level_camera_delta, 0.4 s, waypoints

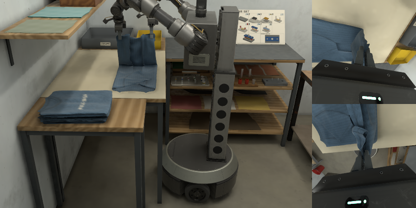R -29 571 2120, 1 98 -17, -2 17 98, 5. L -237 572 2108, -1 94 34, -2 -34 94, 6. Base. Camera 803, 0 45 89, 100 0 0

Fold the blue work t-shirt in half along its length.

R506500518500507500495 L505500530501506500501 B495500524
